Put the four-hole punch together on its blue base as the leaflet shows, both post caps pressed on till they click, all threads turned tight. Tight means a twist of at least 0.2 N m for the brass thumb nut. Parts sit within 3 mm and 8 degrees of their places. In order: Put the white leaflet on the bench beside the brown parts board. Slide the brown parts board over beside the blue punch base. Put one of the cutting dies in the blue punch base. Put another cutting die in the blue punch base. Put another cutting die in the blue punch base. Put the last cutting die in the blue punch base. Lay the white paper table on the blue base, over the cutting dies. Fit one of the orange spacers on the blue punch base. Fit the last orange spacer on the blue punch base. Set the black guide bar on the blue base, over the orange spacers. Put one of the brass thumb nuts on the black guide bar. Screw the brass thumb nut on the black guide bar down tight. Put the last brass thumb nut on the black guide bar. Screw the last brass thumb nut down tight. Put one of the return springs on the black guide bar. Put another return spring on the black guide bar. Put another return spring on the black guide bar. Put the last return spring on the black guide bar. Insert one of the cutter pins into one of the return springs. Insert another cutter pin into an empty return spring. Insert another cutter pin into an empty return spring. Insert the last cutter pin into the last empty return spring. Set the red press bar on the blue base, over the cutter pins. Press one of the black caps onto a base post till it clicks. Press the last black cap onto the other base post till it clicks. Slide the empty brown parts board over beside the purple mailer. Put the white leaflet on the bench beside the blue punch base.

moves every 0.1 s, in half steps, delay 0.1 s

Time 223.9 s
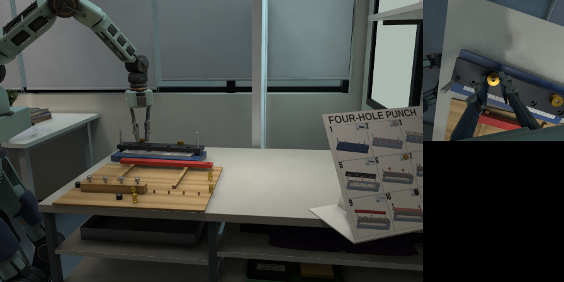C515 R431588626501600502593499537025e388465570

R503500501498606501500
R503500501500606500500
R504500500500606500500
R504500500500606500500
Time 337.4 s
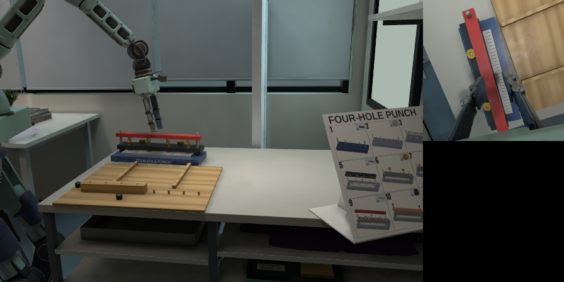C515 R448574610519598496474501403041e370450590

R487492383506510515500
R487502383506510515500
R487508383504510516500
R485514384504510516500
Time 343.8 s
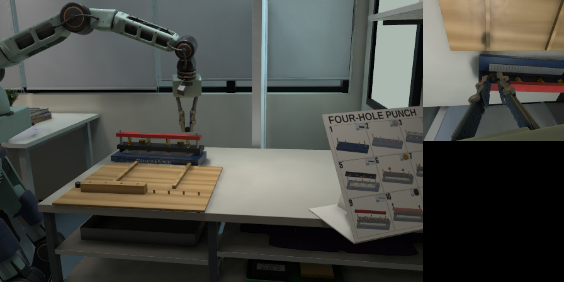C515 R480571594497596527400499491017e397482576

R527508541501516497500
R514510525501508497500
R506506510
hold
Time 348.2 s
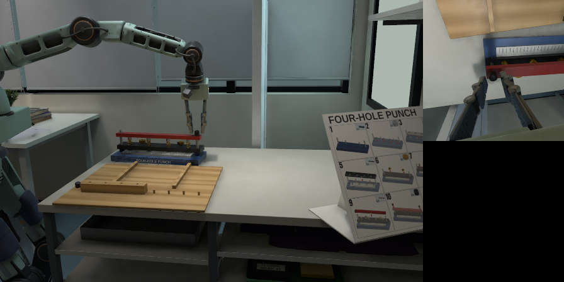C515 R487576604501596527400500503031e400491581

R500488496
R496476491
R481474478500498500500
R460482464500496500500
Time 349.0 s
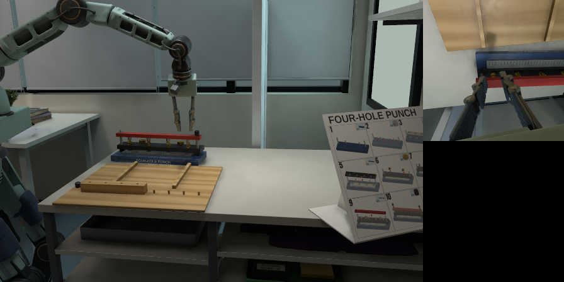C515 R476571595500596527400500499031e392472576

R408514431499488503500e459446460
R409518432499488503500
R410516434499488503500
R407518433499488503500
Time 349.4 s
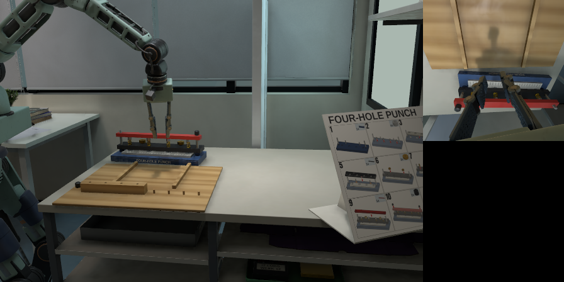C515 R454574578498596527401501489031e383459568

R407520433501490502500
R410522434501490502500
R410524434499488503500
R408524435499488503500
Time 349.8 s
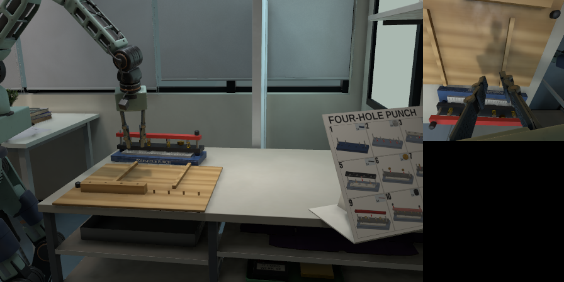C515 R435578563496596527402501481031e375452560

R408524435498488501500
R411526436500488500500
R412528440501490502500
R413532442499490503500
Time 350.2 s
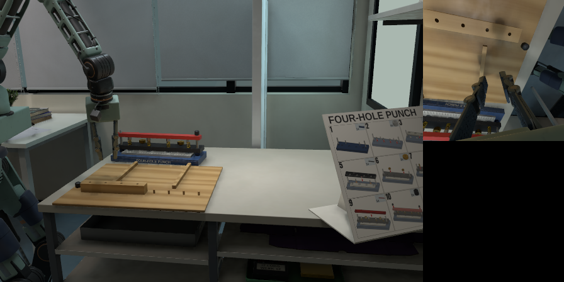C515 R415584549494596526404502472031e368449552

R427530451499490503500
R442528462499492503500
R463524476
R479518489500498500500
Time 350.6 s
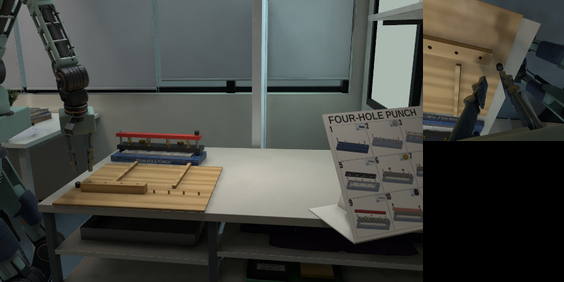C515 R401590539492596525406501466031e366449545

R492508497
hold
hold
hold
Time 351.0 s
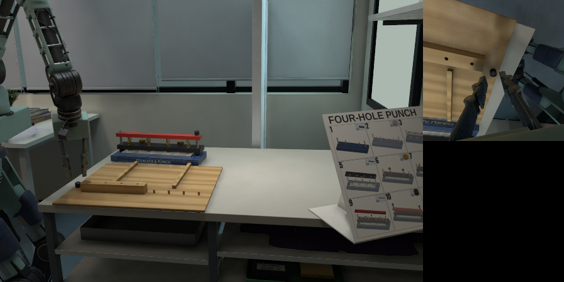C515 R397593536492596525406501465031e366450543

R500500500
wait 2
R499508503
R498516505
R497526508
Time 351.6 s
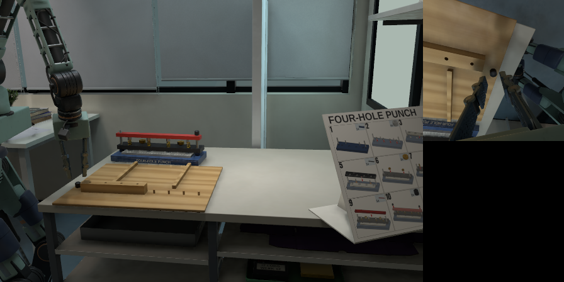C515 R397593536491596525406501465031e366450543

R497532508
R497530508
R496522506
R498514505
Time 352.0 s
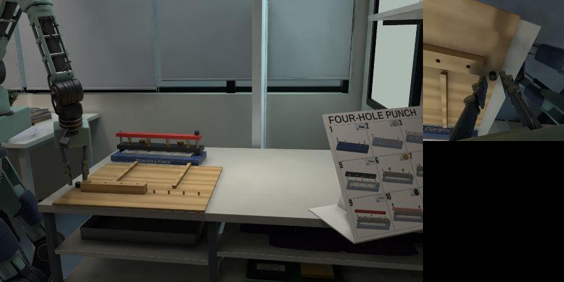C515 R396600538491596525406501465031e369454541

R499510503
hold
hold
R500500500500500500469
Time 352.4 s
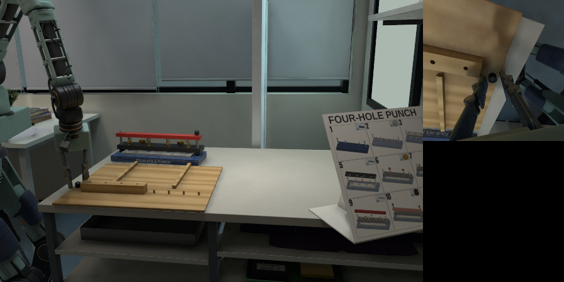C515 R396602539491596525406501465031e371455541

hold
hold
hold
hold
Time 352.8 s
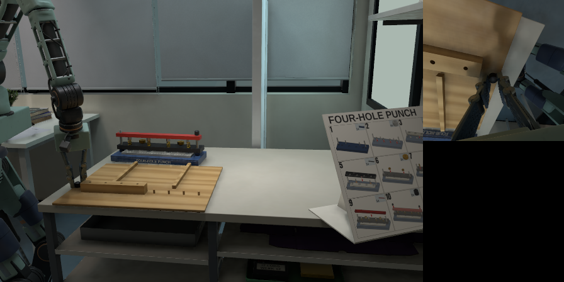C515 R396602539491596525406501465018e371455540

hold
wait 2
R500486500
R501472504
R505460524
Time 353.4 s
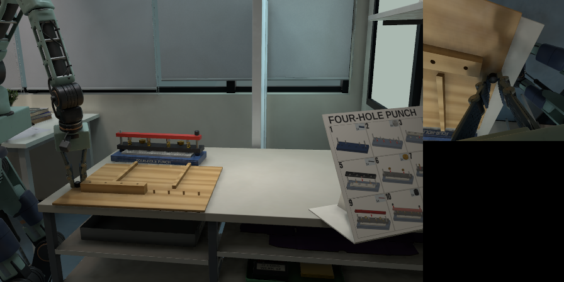C515 R396601539491596525406501465017e370454541

R510456548
R514452574
R519454592
R521456603
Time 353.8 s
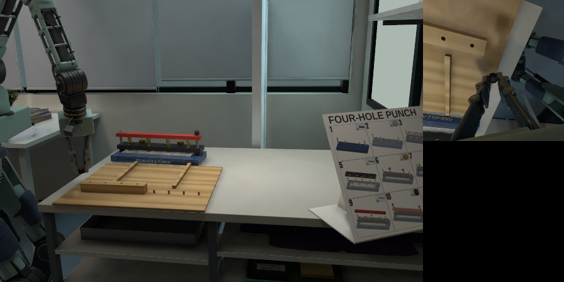C515 R397593546491597525406501465017e365447550

R522460605
R520464606
R520468606
R521468608
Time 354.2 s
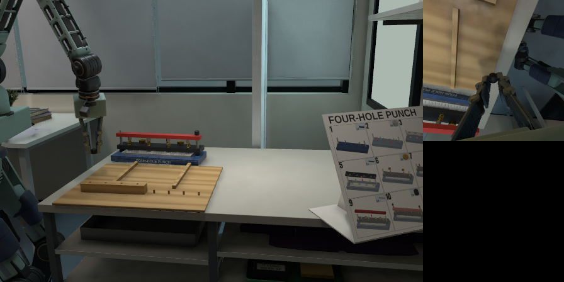C515 R401583571491597524406500465017e361442563

R522470607
R522472607
R522474607
R521478608
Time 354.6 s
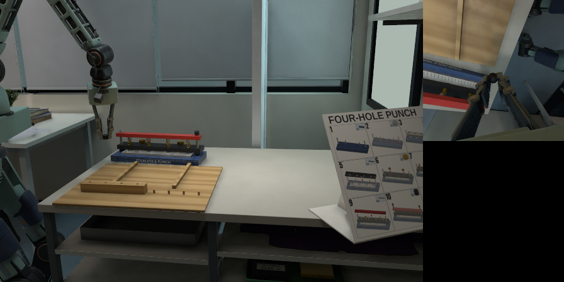C515 R406576595491597524406500465017e358440573

R520482602
R517490588
R515496571e514510520
R509504546
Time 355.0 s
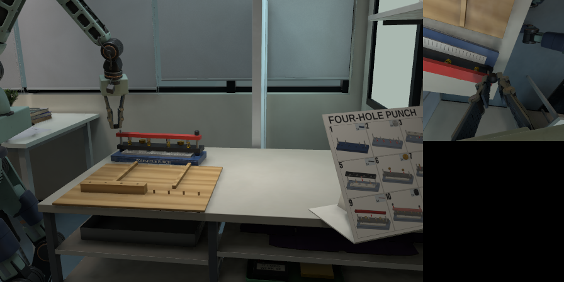C515 R409572617490596524406500465017e359441582

R506508526
R502508512
hold
hold
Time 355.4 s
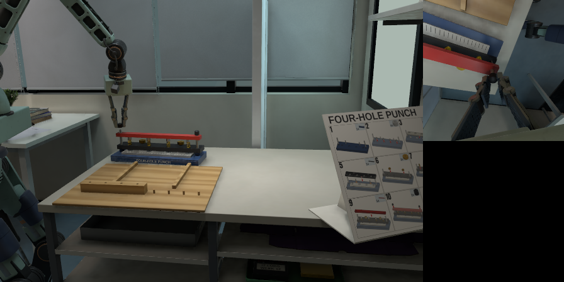C515 R411573624491596525406500465017e361442584

hold
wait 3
R500502500
R498504501
R498506501
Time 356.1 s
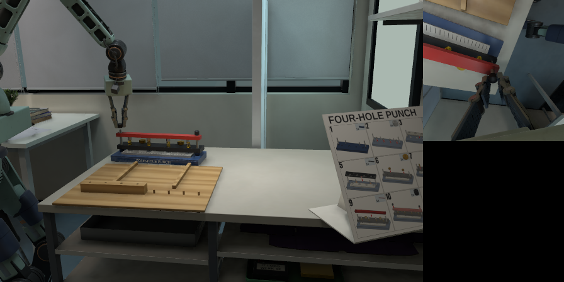C515 R411573624491596525406500465017e362442584

R500506500
R500506500
R500506500
hold
